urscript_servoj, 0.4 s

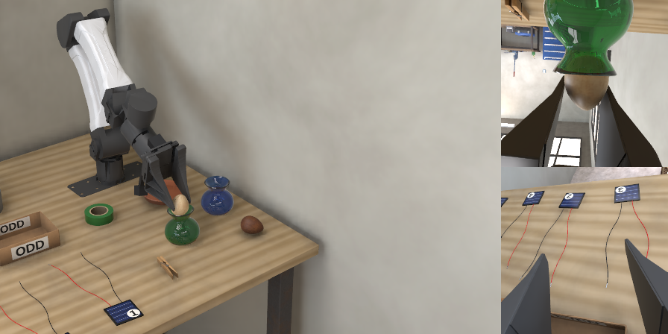R joints -64 -38 165 38 22 111, 273 -341 121, 87 32 -37, 32 -95 -7, 75. L joints 10 -33 160 -13 97 -5, 370 273 88, 91 -3 -40, 8 99 13, 36. Camera 1570 -593 962, -66 58 -47, 66 75 1
servoj([-1.1131, -0.6616, 2.8740, 0.6695, 0.3910, 1.9302]) # right
rq_move(0) # right
servoj([0.1679, -0.5809, 2.7954, -0.2238, 1.6982, -0.0827]) # left
rq_move(133) # left

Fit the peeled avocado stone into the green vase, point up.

servoj([0.1684, -0.5739, 2.8413, -0.3548, 1.7032, -0.0855]) # left
rq_move(139) # left
